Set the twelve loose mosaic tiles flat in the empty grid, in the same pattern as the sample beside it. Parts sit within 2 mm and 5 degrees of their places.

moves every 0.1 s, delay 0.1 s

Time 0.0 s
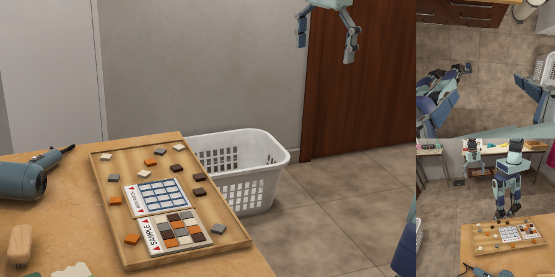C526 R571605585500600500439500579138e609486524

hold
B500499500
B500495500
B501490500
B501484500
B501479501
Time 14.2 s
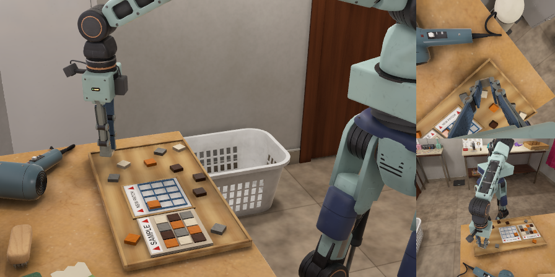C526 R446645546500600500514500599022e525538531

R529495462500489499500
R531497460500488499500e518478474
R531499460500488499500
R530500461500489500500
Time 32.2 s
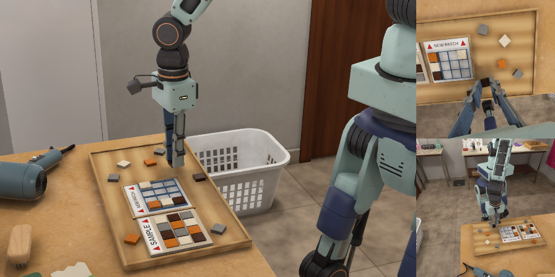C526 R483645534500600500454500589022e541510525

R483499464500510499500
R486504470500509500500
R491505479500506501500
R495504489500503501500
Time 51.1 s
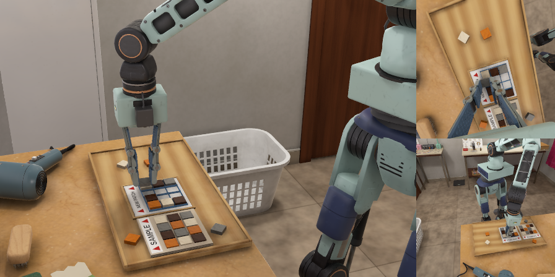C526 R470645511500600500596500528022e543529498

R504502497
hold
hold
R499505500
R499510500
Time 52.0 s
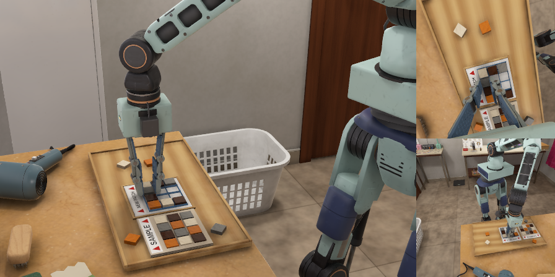C526 R471649509500600500595500531022e543530497

R500500501500500500505
hold
hold
hold
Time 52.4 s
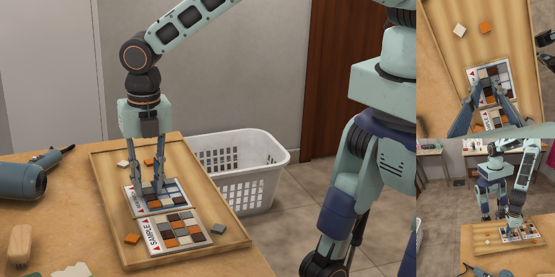C526 R471649510500600500595500531028e543530497

hold
R500494500
R500488501
R500487509499498500503
R499490520500497500500
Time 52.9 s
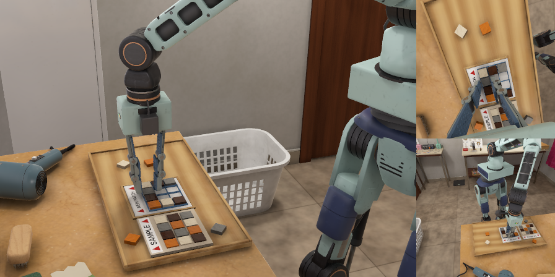C526 R471647510500600500595500531028e544529497

R497492531500497500500
R498494537500496500500
R498497541500495500500
R497500540500495500500
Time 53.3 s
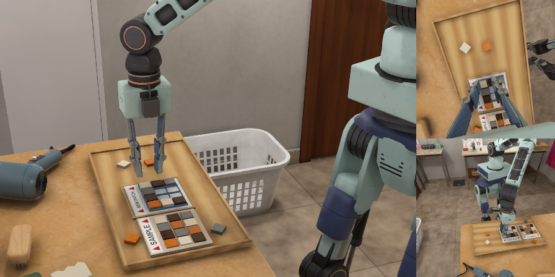C526 R470643522500600500593500536031e542525504

R498504538500496499500e489503517
R498506534500496499500
R498506525500497500500
R499505517
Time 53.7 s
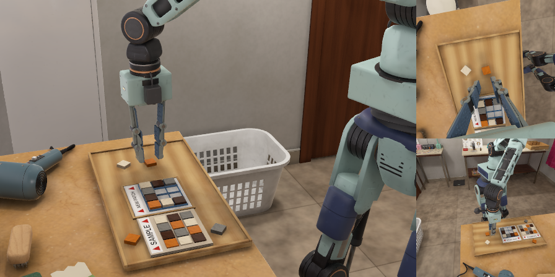C526 R470644538501600499591500542031e537525512

R500504509501499500500
R499502505
hold
hold
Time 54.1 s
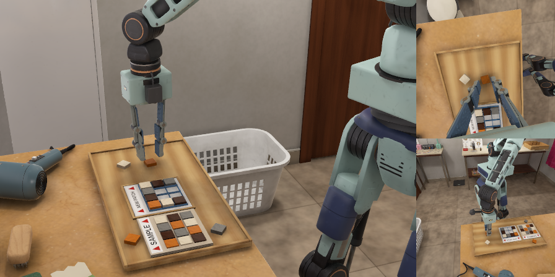C526 R469646543501600500590499544031e535526514

hold
R500506500
R501512500
R500512500
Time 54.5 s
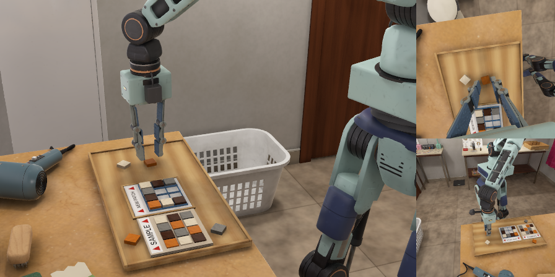C526 R469647543501600500590499544031e535526515

R500507499
hold
R500501500
R500500500500500500489
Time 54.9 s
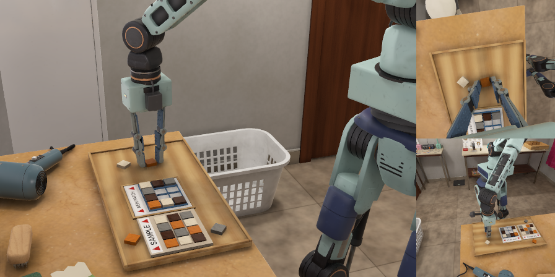C526 R469650543501600500590499544031e534528515

hold
hold
R500500500
hold
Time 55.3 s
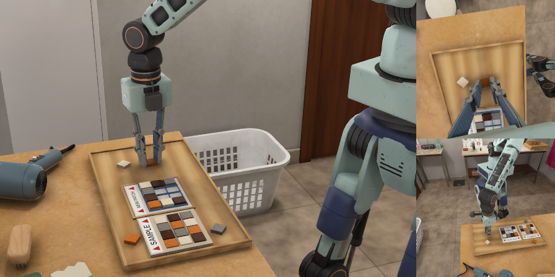C526 R469650543501600500590499544022e534528515

hold
R500494500
R501488498
R505484490500501500500
R510486479500502500500
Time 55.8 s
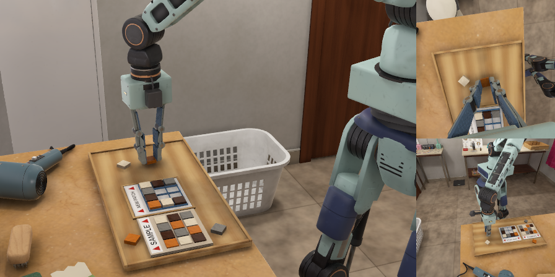C526 R469648543500600500590500544022e535527514

R514489469500504500500
R518492462500504500500
R519496458500504500500
R520501456500505499500
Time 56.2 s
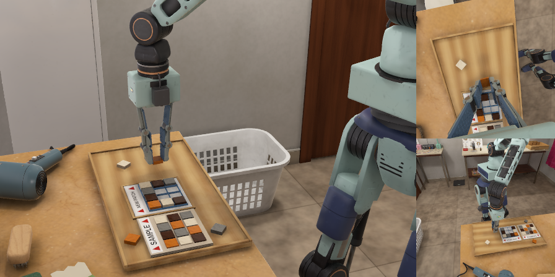C526 R475643531500600500592500540022e542521507

R518504460500505499500e518500476
R516506465500504500500e516502479
R513506473499503500500e511502485
R509505482e507501491
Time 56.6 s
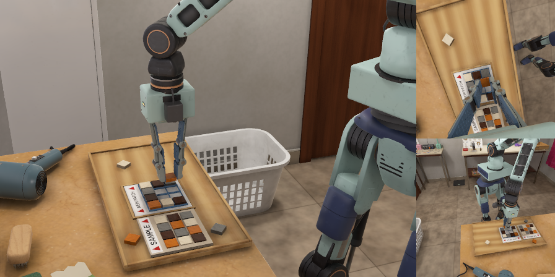C526 R483644513500600500594500533022e550520497

R504504490e503501495
R502502495500501500500e501501498
hold
hold
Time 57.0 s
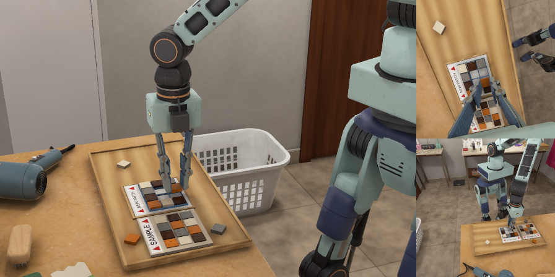C526 R485646508500600500595500531022e552520494

hold
R500505500
R500509500
R500509499
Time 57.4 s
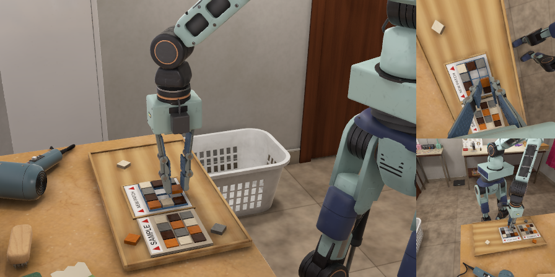C526 R485647508500600500595500531022e552521494

R500506499
R500503500
R500501501500500500510
R500500501500500500505
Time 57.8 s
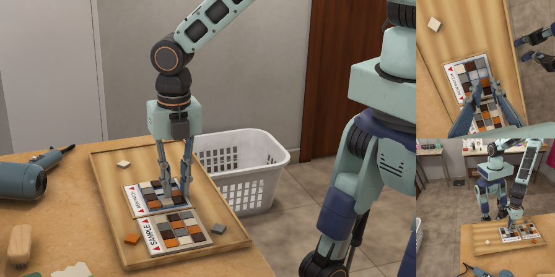C526 R485649507500600500595500531022e551522494

hold
hold
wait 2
R500494500
R499488501500499500503
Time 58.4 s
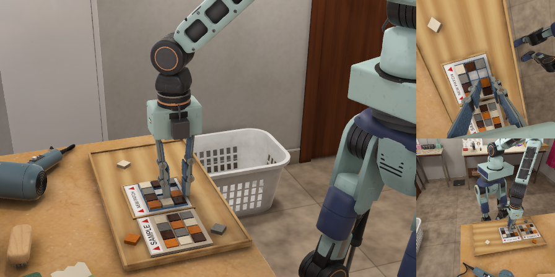C526 R485649508500600500595500531028e551522494

R493488507500493500500
R486492515500487500500
R478494523500485500500
R473494529500485500500
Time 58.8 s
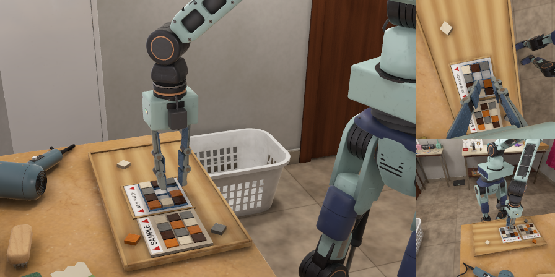C526 R482645511500600500591500540031e550520497

R471496531500485500500
R470498532500485500500
R470501533500485500500
R470503533500484500500
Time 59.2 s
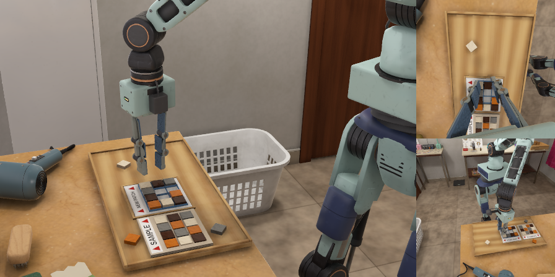C526 R470643524501600500580500560031e541523507

R473505530500484500500
R476505526500485501500e483517520
R481505520500487501500
R488505513500489501500
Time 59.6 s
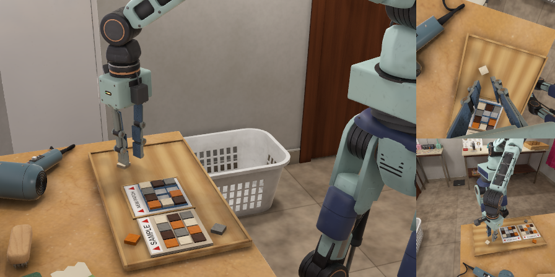C526 R458645537501600500563499578031e532531518

R493503507500492501500
R497501503500496500500
hold
R499500500
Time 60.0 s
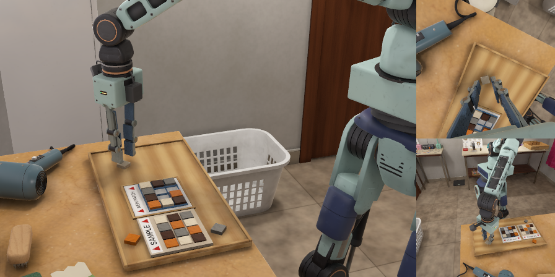C526 R455646541501600500553500585031e529534522

hold
hold
R501506500
R501511500
